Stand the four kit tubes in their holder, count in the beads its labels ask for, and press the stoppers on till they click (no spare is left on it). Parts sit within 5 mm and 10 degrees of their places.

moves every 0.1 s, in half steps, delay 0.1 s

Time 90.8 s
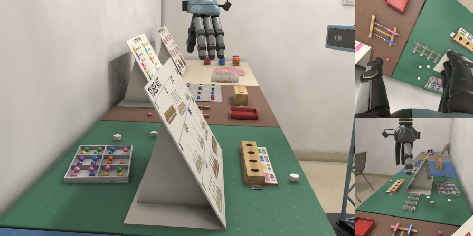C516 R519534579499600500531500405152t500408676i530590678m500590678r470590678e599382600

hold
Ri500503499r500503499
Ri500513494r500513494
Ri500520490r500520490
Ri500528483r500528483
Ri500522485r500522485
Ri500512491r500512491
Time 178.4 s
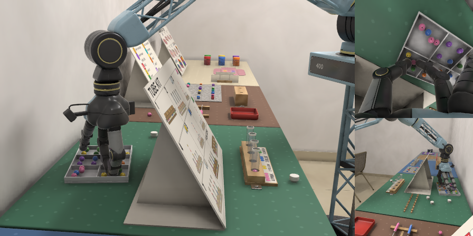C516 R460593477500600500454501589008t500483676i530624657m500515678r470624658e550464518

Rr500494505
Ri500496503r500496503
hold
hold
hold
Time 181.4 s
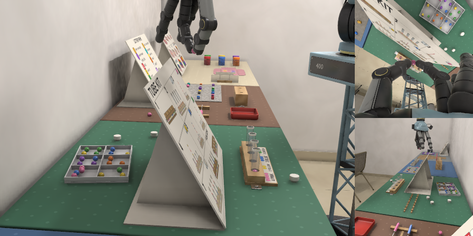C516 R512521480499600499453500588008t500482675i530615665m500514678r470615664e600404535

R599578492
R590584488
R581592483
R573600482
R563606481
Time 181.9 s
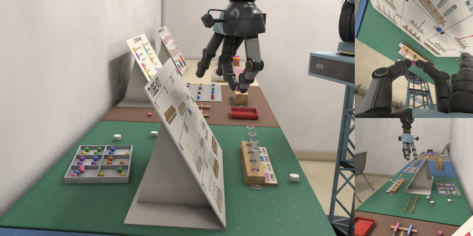C516 R536544477500600500453500588008t500482675i530615665m500514678r470615664e608401533

R552606482
R535596486e473532460
R521582491e472532466
R511558497e477524476
R505536497e486516484
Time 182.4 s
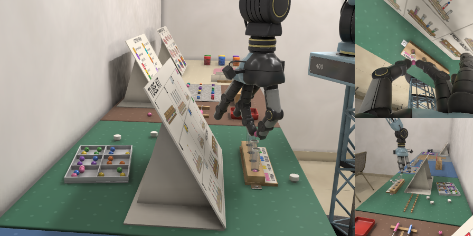C516 R546569473501600500453500588008t500482675i530615665m500514678r470615665e602409521

R500516500e494508492
Re499502498
hold
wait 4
R500504500
R498508500
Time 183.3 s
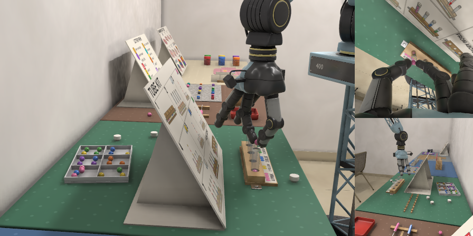C516 R546572473500600500453500588008t500482675i530615665m500514678r470615665e601411519

R498510500
R498508500m500498500
R500506502t500501500m500499500
R500506502t500499500m500501500
hold
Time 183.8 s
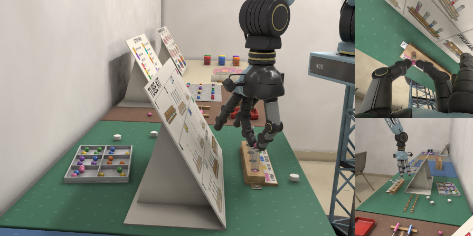C516 R546574473500600500453500588009t500482675i530615665m500515678r470615665e599413518

Rt500498500
Ri500501500m500502500r500501500
Rt500498500i500505496m500503500r500505496
Ri500506495r500506495
Ri500506494r500506495
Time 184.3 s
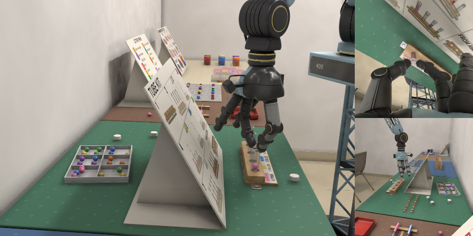C516 R546575473500600500453500588013t500480676i530617664m500517678r470617663e599413518

Ri500505496m500501500r500505496
Rr500503497
R500496500i500502498
R500484500r500501499
R500464500500498500500i500501499r500505496
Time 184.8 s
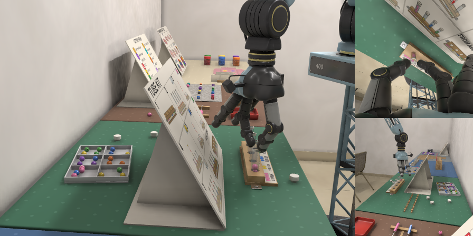C516 R546574473500600500453500588015t500480676i530624657m500518678r470622660e599413518

R496436499500484500500i500503497r500505496
R488410497500468500500i500503497r500502498
R477392494500450500500i500504496
R467384492500440500500r500501499
R455386489500432498500i500505496
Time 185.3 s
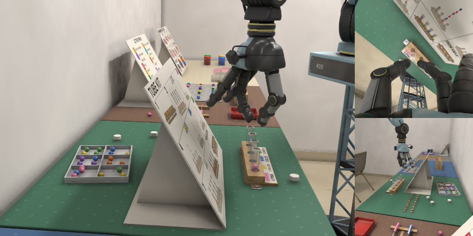C516 R544559472500600499440500580015t500480676i530620661m500518678r470624658e605405527

R443392488500428498500
R433406489500428498500
R426416491500428500500i500501499
R417432493500426500500
R410444496500426498500
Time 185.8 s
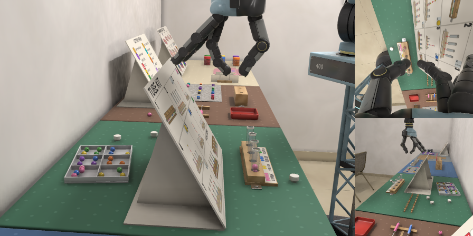C516 R528528469499600500402500521015t500480676i530625657m500518678r470623658e603402538

R406458497500426498500
R405472500500428500500
R402486504500428500500
R401496506500428500500
R403508508500428500500e421550511
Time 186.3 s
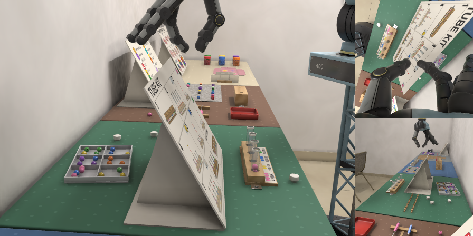C516 R507518469500600500408500461015t500480676i530625657m500518678r470624658e587409539

R405518509500426500500e421556511
R406528511500426500500
R411536510498428500500
R415544511498428501500
R416552514500428502500
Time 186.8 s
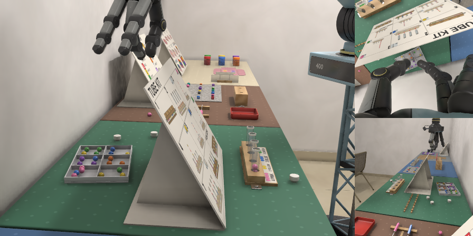C516 R479523472501600501459501409015t500480676i530625657m500518678r470624658e567425541

R420560513500428502500
R423568509500428502500
R427576510500426502500
R433584510500426500500
R440594509500428500500
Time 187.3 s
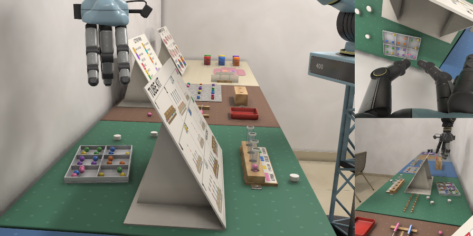C516 R458539475500600500525500403015t500480676i530625657m500518678r470624658e549446542

R446602509498428501500
R453612507498428501500
R462618505500432502500
R475614502500442502500
R485600500499452504500
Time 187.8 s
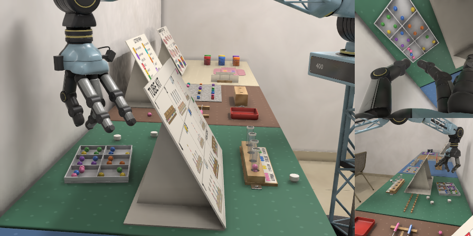C516 R445567477501600500579500439015t500480676i530625657m500518678r470624658e537472541

R493574502499468504500
R498550500500482502500
R500522500500492502500
hold
hold
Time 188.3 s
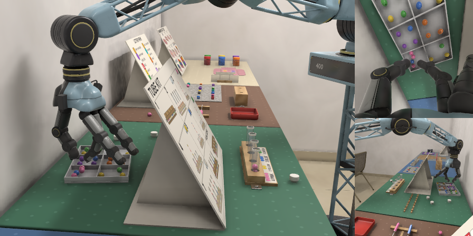C516 R442585478499600500593501462015t500480676i530625657m500518678r470624658e534482540

R500500500
hold
hold
hold
R500512500
R500522500
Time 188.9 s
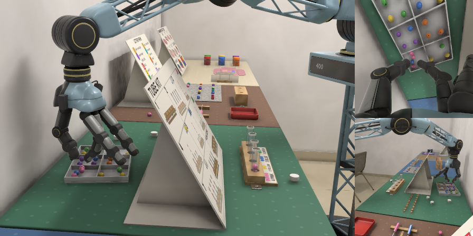C516 R442585478499600500593501462015t500480676i530625657m500518678r470624658e535482540

R501532502
R501530502
R500524502
R498518500t500501500m500498500r500501499
R500512500t500504500m500495500
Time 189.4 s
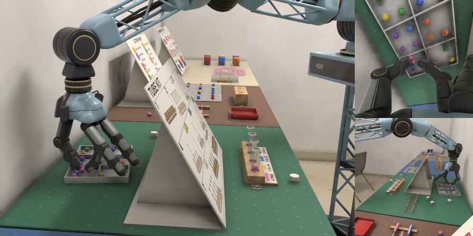C516 R443592478499600500593501462015t500480676i530625657m500518678r470624658e534486540

R500508500t500504500m500495500
R500508500t500504500m500495500
Rt500504500m500494500
Rt500499500
Rt500501499i500498502m500496498r500501499
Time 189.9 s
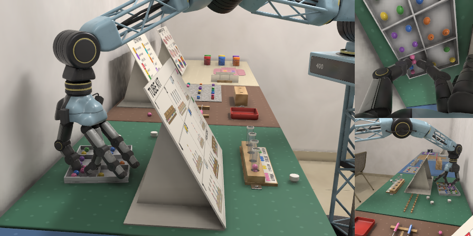C516 R443593478499600500593501462009t500484676i530625657m500516679r470623659e534487540

Ri500496503r500499501
Rt500503499m500496498r500498501
Ri500497503r500498501
Rt500502500i500496504m500495499r500499501
Ri500495504r500496503
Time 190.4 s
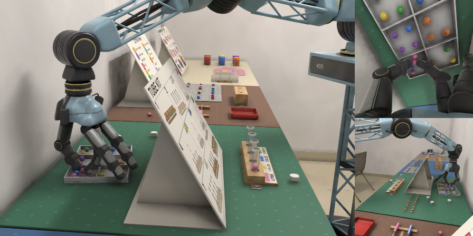C516 R443593478499600500593501462008t500484675i530621660m500516678r470620661e534487540

Ri500499501
Rr500498502
Rr500499501
hold
R500506502r500501499
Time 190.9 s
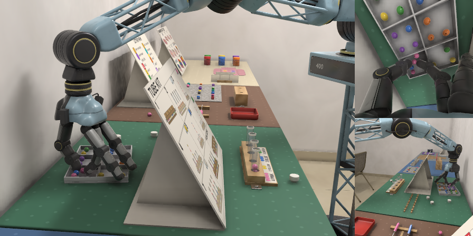C516 R443593478499600500593501462008t500484675i530618663m500516678r470618663e534487540

R500504502
R500500502
R500494502
R500480502
R500460500
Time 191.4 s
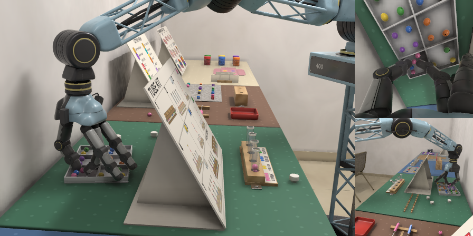C516 R443593478499600500593501462008t500484676i530619662m500515678r470616665e534486540

R500430502
R501404504
R502384509e510442517
R503376513
R506372518500500498500
